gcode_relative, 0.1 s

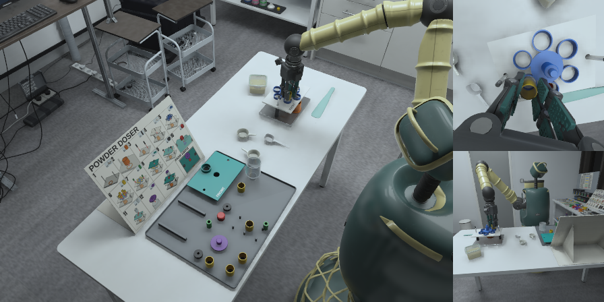R 641 -408 132, 0 0 -100, -49 -87 0, 25. Base. Camera 160 798 1185, 37 -55 -75, -84 -55 -1

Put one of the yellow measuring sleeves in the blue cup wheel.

G91 G1 X0.4 Y0.2 Z-3.3 A0.0 B0.0 C0.0 S15.6
